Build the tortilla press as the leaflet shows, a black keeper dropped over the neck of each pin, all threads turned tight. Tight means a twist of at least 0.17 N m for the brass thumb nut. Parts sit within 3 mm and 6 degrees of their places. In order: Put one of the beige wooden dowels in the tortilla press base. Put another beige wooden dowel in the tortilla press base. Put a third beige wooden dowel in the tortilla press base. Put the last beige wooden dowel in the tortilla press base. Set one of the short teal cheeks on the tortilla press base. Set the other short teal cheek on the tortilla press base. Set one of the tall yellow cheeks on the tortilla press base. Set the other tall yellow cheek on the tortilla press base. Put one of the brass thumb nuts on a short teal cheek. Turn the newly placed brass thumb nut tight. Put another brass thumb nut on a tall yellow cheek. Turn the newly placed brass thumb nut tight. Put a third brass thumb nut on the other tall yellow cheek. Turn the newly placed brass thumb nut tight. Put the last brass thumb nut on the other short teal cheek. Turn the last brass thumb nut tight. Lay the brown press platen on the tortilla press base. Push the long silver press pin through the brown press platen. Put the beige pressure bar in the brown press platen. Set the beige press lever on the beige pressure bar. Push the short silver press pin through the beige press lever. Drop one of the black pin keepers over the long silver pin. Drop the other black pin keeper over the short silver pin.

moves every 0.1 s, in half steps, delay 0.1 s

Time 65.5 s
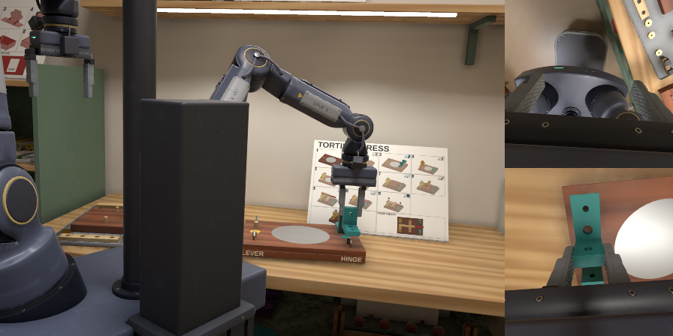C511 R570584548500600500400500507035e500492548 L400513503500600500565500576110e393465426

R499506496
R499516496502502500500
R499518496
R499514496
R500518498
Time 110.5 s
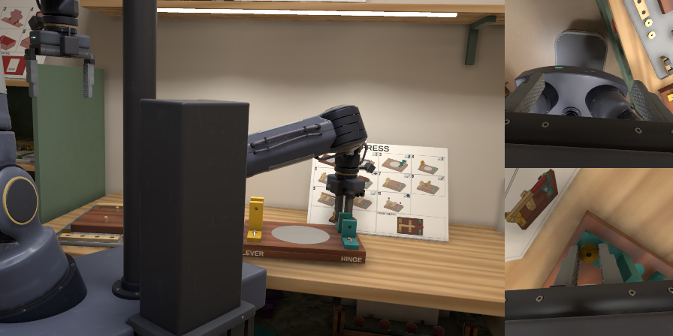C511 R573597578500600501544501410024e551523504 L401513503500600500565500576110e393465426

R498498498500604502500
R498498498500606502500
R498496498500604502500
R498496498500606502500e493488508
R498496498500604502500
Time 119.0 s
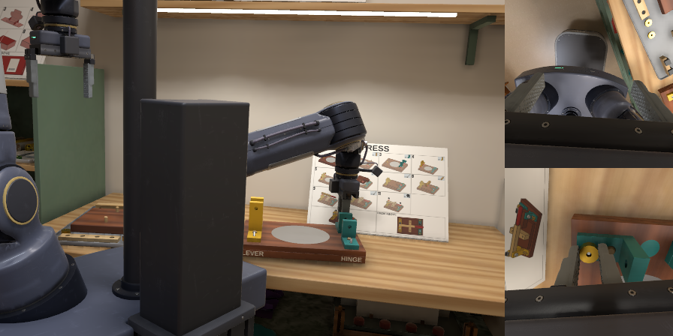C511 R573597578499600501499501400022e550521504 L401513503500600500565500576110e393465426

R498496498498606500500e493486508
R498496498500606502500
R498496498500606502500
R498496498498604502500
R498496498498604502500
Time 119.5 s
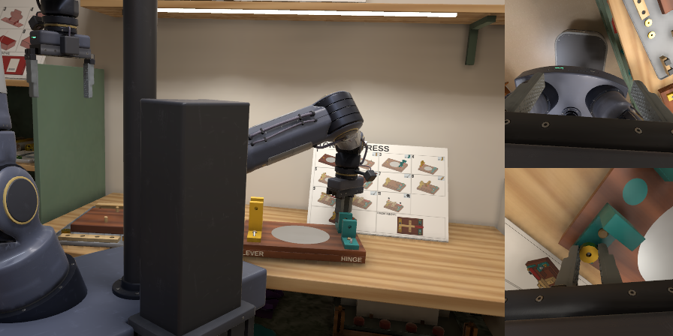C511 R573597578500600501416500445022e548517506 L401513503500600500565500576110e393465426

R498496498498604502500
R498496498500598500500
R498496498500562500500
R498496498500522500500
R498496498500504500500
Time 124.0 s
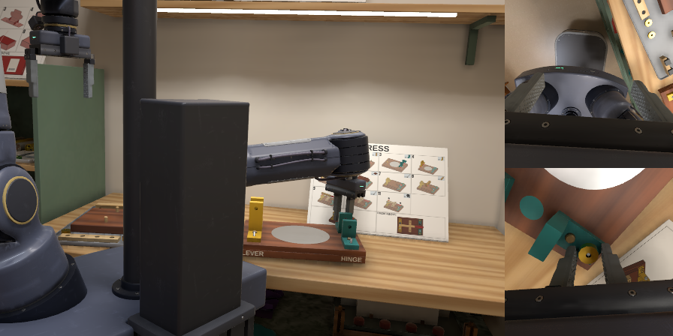C511 R572597578499600501432498574030e554536501 L401513503500600500565500576110e393465426

R498498498500476500500
hold
R500498498502502500470
hold
hold
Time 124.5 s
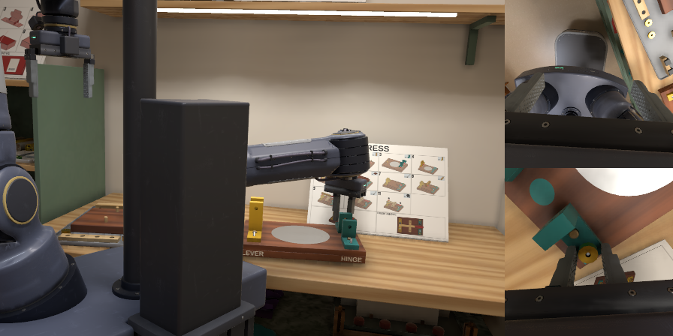C511 R572597578499600501420499560030e554536501 L401513503500600500565500576110e393465426

hold
R498498498500506500500
R498498498498542500500
R498498498498582500500
R498498498500602502500
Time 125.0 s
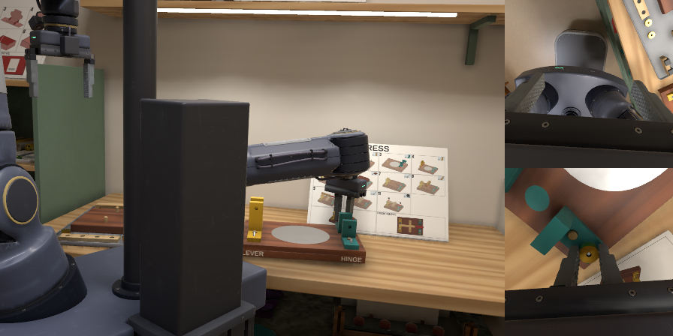C511 R573597578499600501435499576024e554536501 L401513503500600500565500576110e393465426

R498498498500602502500e500500500
R498498498500606502500
R498498498500606502500
R498498498498604502500
R498498498498606502500
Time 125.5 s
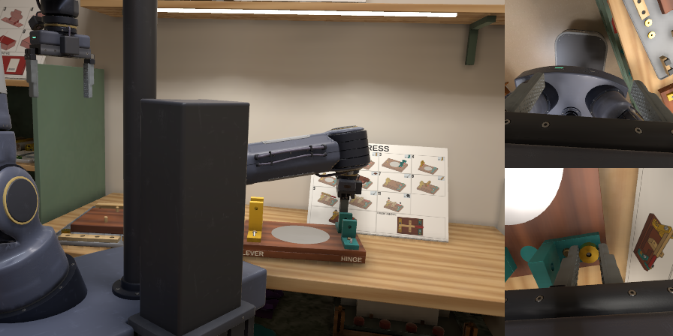C511 R573597578500600501525499597024e553534501 L401513503500600500565500576110e393465426

R498498498498606500500
R498498498498604500500e499496504
R498498498498604502500
R498498498500602502500
R498498498498602502500
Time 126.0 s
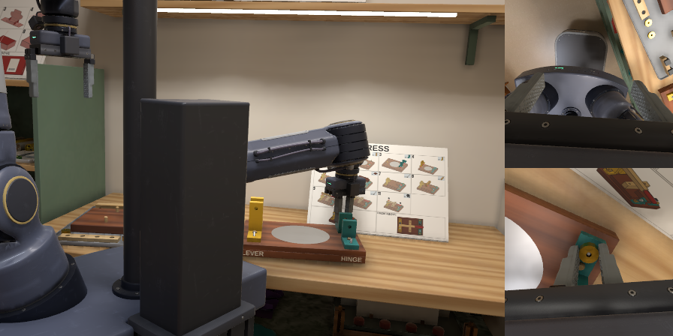C511 R573597578500600501594500534024e553531502 L401513503500600500565500576110e393465426

R498498498498606502500
R498498498500606502500
R498498498500606502500
R498498498498606502500e497494503
R498498498498602502500
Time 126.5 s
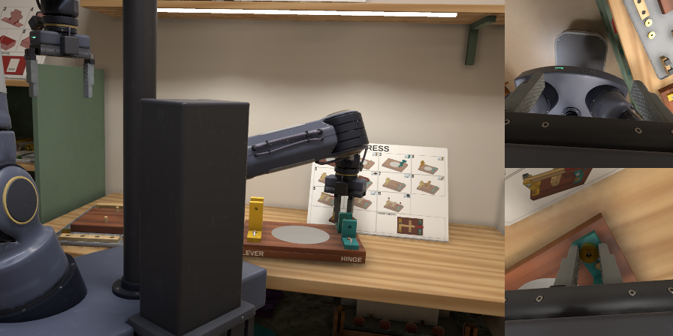C511 R573597578500600501581501442024e552526503 L401513503500600500565500576110e393465426

R498498498500604502500
R498498498500604502500
R498498498500606502500
R498498498500606502500
R500496498500604500500
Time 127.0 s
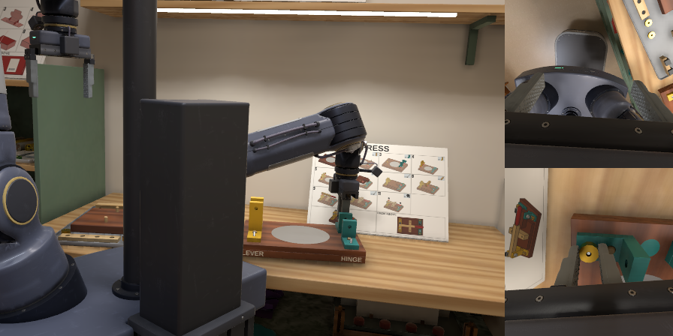C511 R572597578499600501499501400022e550522504 L400513503500600500565500576110e393465426

R500496498500606500500
R500496498500606500500e494486509
R500496498500602502500
R500498498500566500500
R499498496500528500500
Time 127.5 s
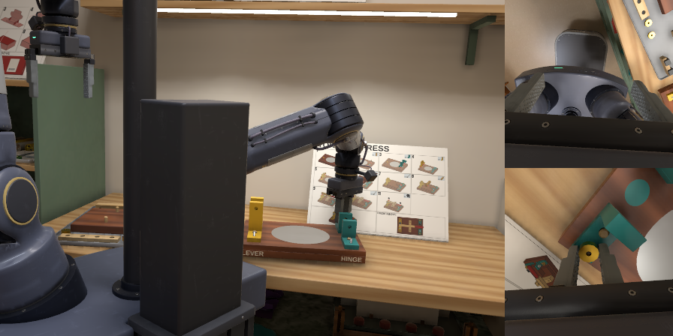C511 R572597578499600501421500439024e548518506 L401513503500600500565500576110e393465426

hold
hold
R497498497498542500500
R498498498498586500500
R498498498498606502500
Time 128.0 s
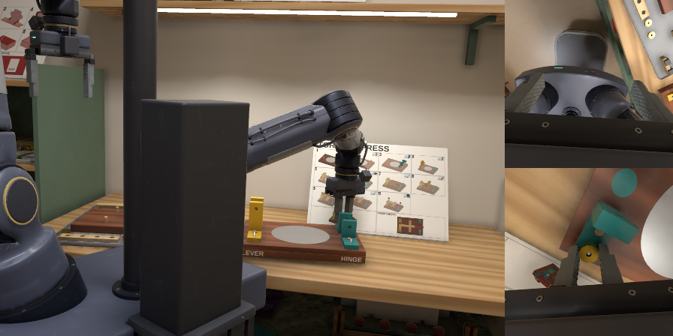C511 R573597578500600501407500462024e547516506 L401513503500600500565500576110e393465426

R498498498500596502500
R497498497500564500500
R498498498500526500500
hold
hold
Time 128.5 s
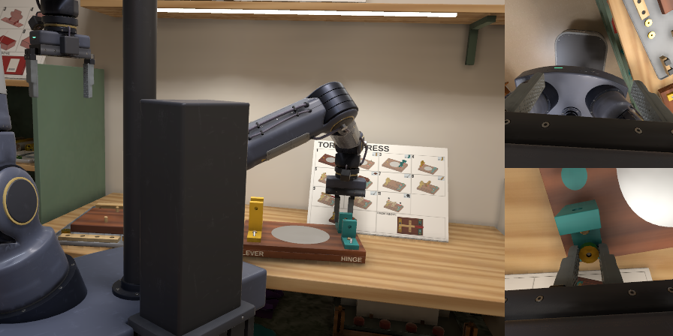C511 R573597578500600501401499517024e545512509 L401513503500600500565500576110e393465426

hold
hold
R496498499
hold
hold
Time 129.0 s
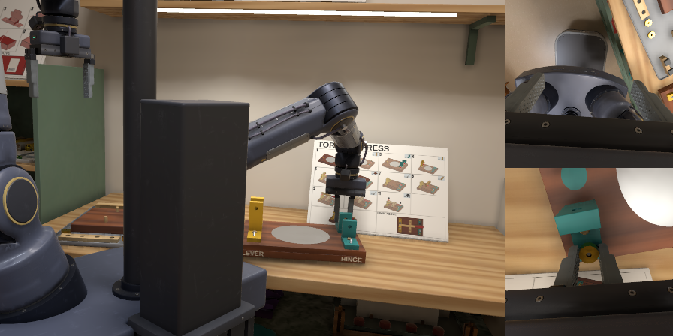C511 R573597578500600501402499517024e545512509 L401513503500600500565500576110e393465426

R496498499500502500510
R496498499500502500509
hold
hold
hold
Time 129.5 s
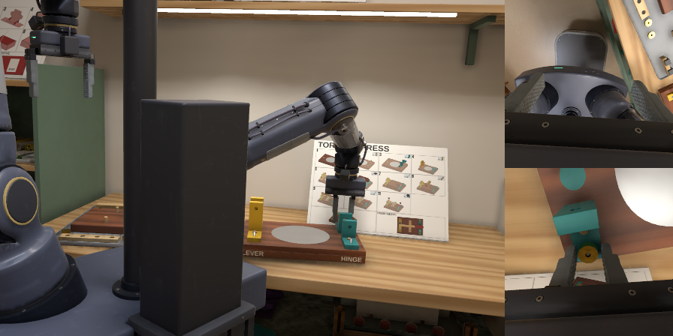C511 R572597578500600501402499518033e545512509 L401513503500600500565500576110e393465426

hold
R496488499500498500511e503504495
R489468498500494500500e496490493
R471462500500486500500
R443472502500472500500
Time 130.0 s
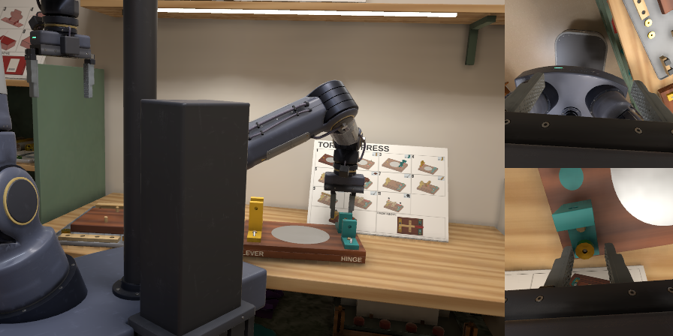C511 R571593578500600501401499515044e545511508 L401513503500600500565500576110e393466426

R427486503500464500500
R421490505500462500500
R423490504500462500500
R421492503500462502500
R421492503500462502500
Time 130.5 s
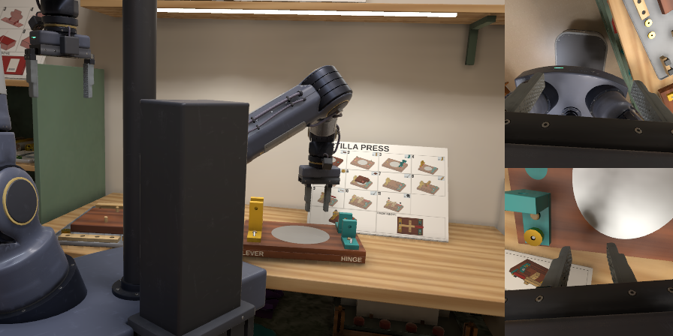C511 R551590579500600501402500482044e541504507 L400513503500600500565500576110e393466426

R421490503500460500500e493490504
R419490503500460500500
R421494505500462500500
R421496505500462500500
R421496505500462502500
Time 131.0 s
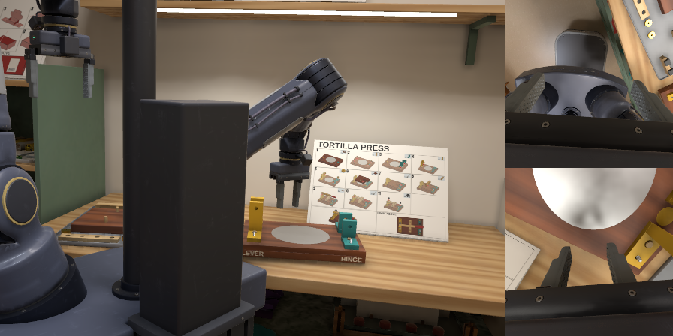C511 R530589581500600500415500448044e538500508 L400513503500600500565500576110e393466426

R423496502500462502500
R423498502500462500500e497504523
R421498503500462500500
R419498503500462500500
R422498498500462500500
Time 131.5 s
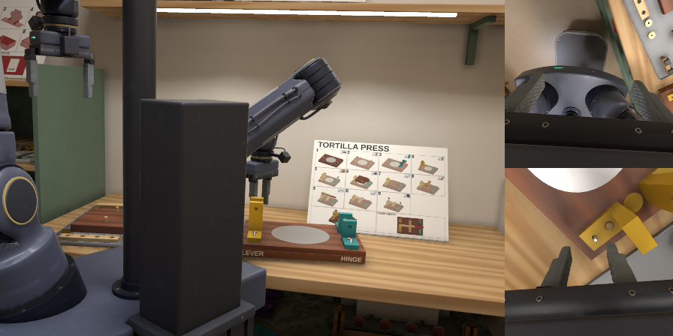C511 R509588582499600500438500422044e536499514 L400513503500600500565500576110e393465426

R424498490500462500500
R426498481500462502500e494504520
R425498473500462502500e496504517
R428498468500462500500e494500518
R429498466500460500500e490498521
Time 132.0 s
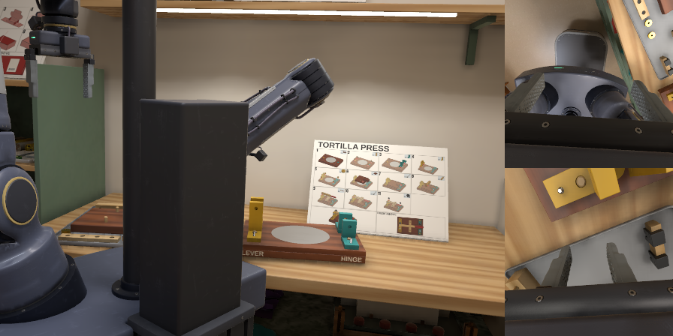C511 R489588578499600500469500405044e533499520 L400513503500600500565500576110e393465426

R427498466500460500500e489500523
R427498466500462500500e485502528
R429500466500462500500e484502532
R429504466500462502500e481504537
R427506466500462502500e479508543
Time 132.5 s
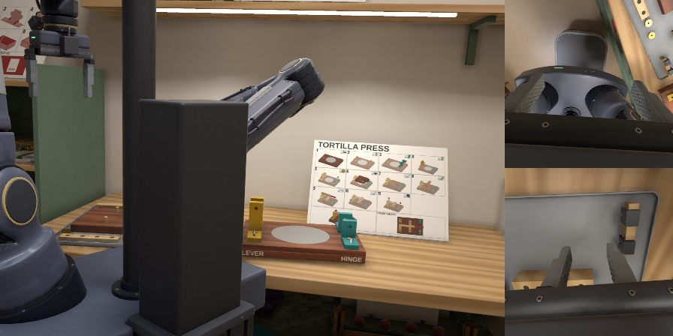C511 R470588570500600500505500400044e529499527 L400513503500600500565500576110e393466426

R427508466500462500500e474510549
R431510466500462500500e468512552
R429510464500462500500e465516557
R429510466500462500500
R427512466500462500500
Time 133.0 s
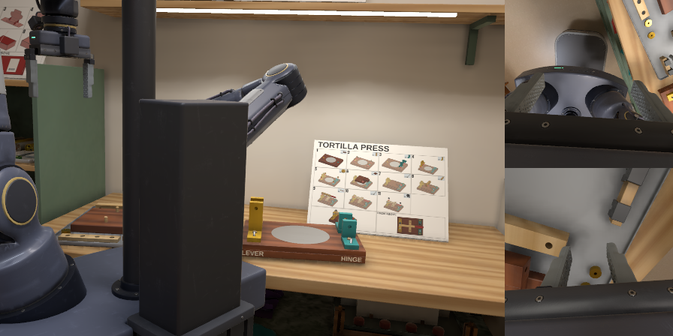C511 R451591561500600500540500408044e521502540 L400513503500600500565500576110e393465426

R429510466500462502500
R434510467500462502500
R445518473500470500500
R466530483500482500500
R486528491
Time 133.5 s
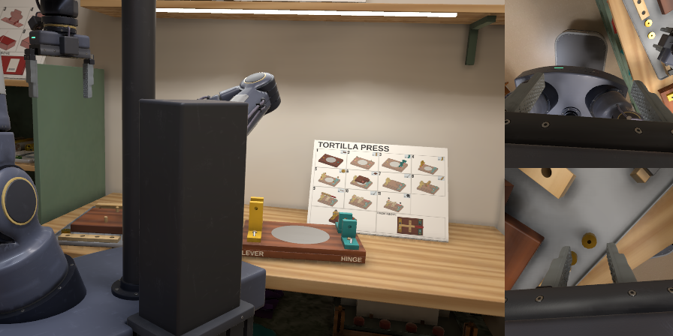C511 R434596554500600500567500425044e507507556 L400513504500600500565500576110e393466426

R497514495
R499502496e503510505
hold
hold
hold
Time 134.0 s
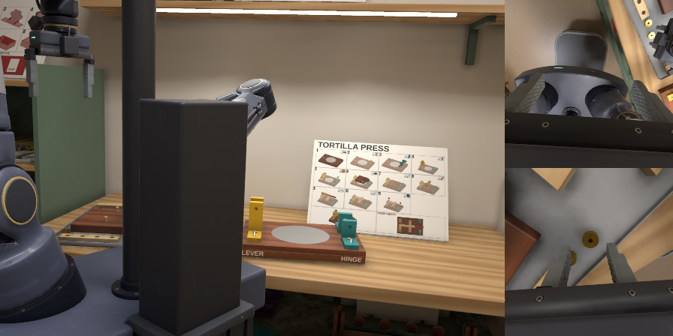C511 R433599553500600500568500426044e505511559 L400513504500600500565500576110e393465426

hold
hold
R503498495
hold
hold
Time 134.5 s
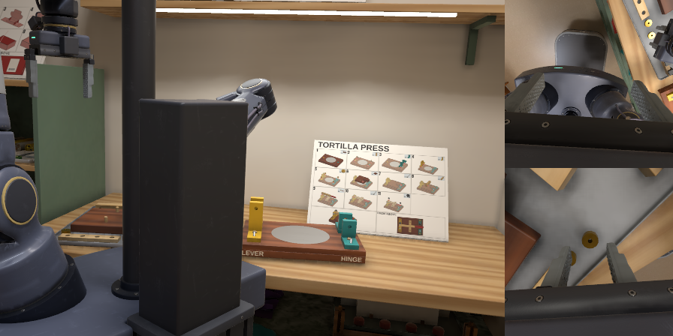C511 R433599553500600500568500426044e505511559 L400513504500600500565500576110e393465426

R502498498
hold
hold
R499498496500498500500e490472490
Re477446478
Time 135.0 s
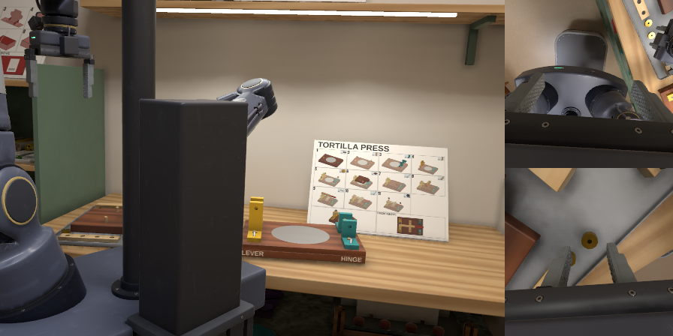C511 R434599553500600500568500426044e506511559 L400513504500600500565500576110e393465426

Re470438474
Re469442472
Re472452475
hold
hold
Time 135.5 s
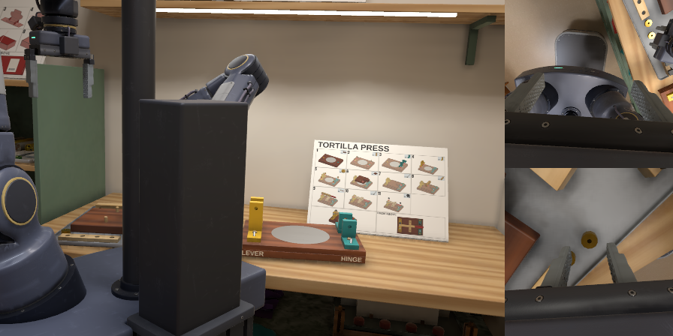C511 R433599553500600500568500427044e498497553 L400513504500600500565500576110e393466426

R502498498
hold
hold
R502520498
R503540497e503544534
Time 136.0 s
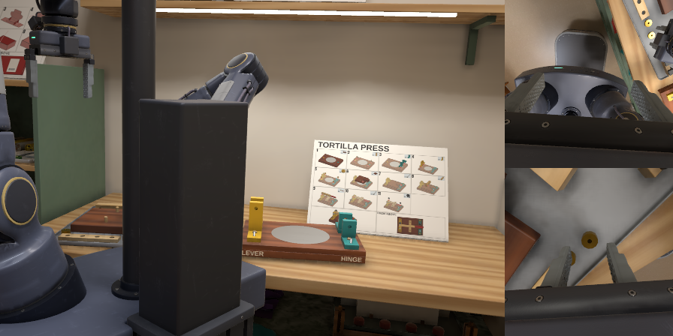C511 R433599553500600500568500427044e498496552 L400513504500600500565500576110e393465426

R502544498e509560541
R502536498e509556533
R501520496502502500500e506534519
hold
hold
